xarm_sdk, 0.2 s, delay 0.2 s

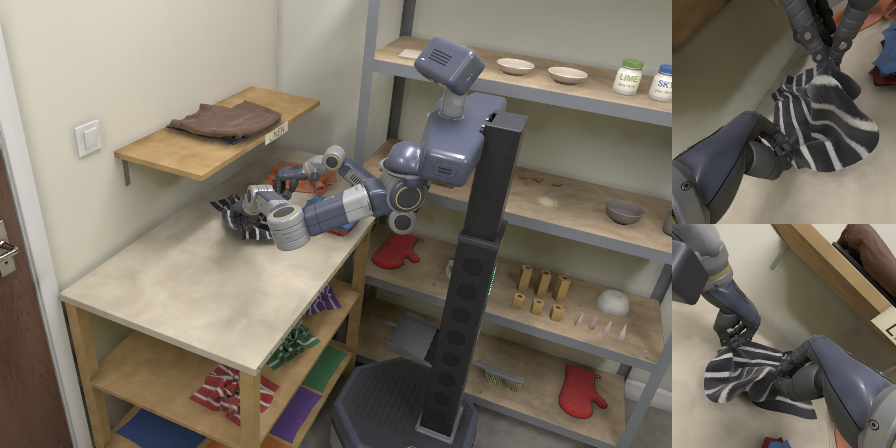R 561 -36 935, 30 7 -95, 93 21 30, 0, tips 14 40 124, 22 49 125, 6 44 123, -13 47 122, -27 49 109. L 612 84 861, 11 -9 -99, -79 60 -14, 0, tips 15 -42 122, 21 -56 124, 5 -56 124, -12 -52 122, -28 -55 109. Base. Camera -242 1466 1837, 32 -80 -50, -91 -41 7
right.set_servo_cartesian([560.8, -35.9, 935.1, 162.3, 0.0, 103.0])
right.set_gripper_position(0)
right.move_thumb(14.4, 40.4, 124.1)
right.move_index(22.2, 49.4, 125.4)
right.move_middle(6.2, 43.9, 123.3)
right.move_ring(-12.8, 46.5, 122.0)
right.move_little(-27.3, 48.9, 109.4)
left.set_servo_cartesian([612.3, 84.2, 861.5, -172.1, -0.3, -127.1])
left.set_gripper_position(0)
left.move_thumb(15.4, -42.3, 122.1)
left.move_index(21.1, -55.5, 124.4)
left.move_middle(4.6, -56.1, 124.2)
left.move_ring(-12.4, -52.4, 121.8)
left.move_little(-27.5, -55.0, 109.3)
base.move(0.0, 0.0, 0.0)

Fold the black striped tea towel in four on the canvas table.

right.set_servo_cartesian([558.6, -33.0, 937.4, 162.3, 0.0, 103.0])
right.move_thumb(20.4, 76.8, 103.6)
right.move_index(18.0, 26.5, 113.4)
right.move_middle(5.4, 37.1, 119.3)
right.move_little(-27.2, 48.8, 109.4)
left.set_servo_cartesian([605.3, 93.4, 868.7, -171.8, 0.0, -125.6])
left.move_thumb(15.5, -46.0, 120.7)
left.move_index(20.8, -52.5, 123.4)
left.move_middle(4.2, -56.0, 124.3)
left.move_ring(-12.4, -53.2, 121.8)
left.move_little(-27.5, -54.9, 109.3)
base.move(0.0, -0.2, 0.0)
